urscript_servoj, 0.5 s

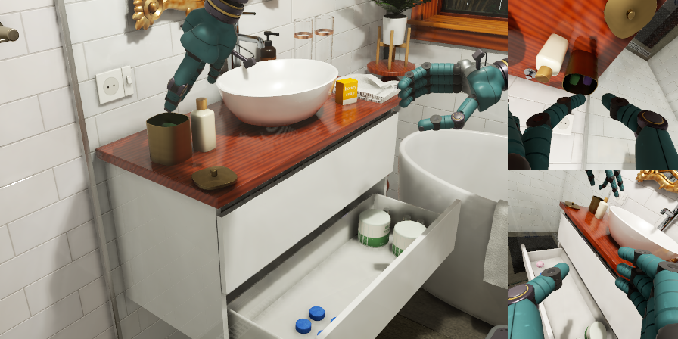R joints 49 50 20 139 -64 -46 35, 592 -85 584, 66 68 -32, 75 -55 38, 100, tips 0 -66 232, 37 63 235, 0 63 235, -37 63 235. L joints 0 47 -17 72 -27 30 -56, 971 451 687, 47 22 -85, -47 88 -2, 33, tips 0 32 232, 37 -164 206, 0 -29 234, -37 -164 206. Torso joints 189. Camera -1 1294 1104, 59 -68 -44, -76 -65 -3
servoj([0.8590, 0.8781, 0.3475, 2.4194, -1.1245, -0.8072, 0.6062]) # right
rq_move(128) # right
set_thumb([0.000, -0.066, 0.232]) # right
set_index([0.037, 0.063, 0.235]) # right
set_middle([0.000, 0.063, 0.235]) # right
set_ring([-0.037, 0.063, 0.235]) # right
servoj([0.0084, 0.8147, -0.2973, 1.2542, -0.4747, 0.5191, -0.9726]) # left
rq_move(214) # left
set_thumb([0.000, 0.032, 0.232]) # left
set_index([0.037, -0.164, 0.206]) # left
set_middle([0.000, -0.029, 0.234]) # left
set_ring([-0.037, -0.164, 0.206]) # left
set_torso([0.189])

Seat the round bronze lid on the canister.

servoj([0.8567, 0.8776, 0.3478, 2.4185, -1.1197, -0.8052, 0.6059]) # right
rq_move(129) # right
set_ring([-0.037, 0.063, 0.234]) # right
servoj([-0.1108, 0.7006, -0.4638, 1.5998, -0.5688, 0.3270, -0.8156]) # left
rq_move(213) # left
set_thumb([0.000, 0.033, 0.232]) # left
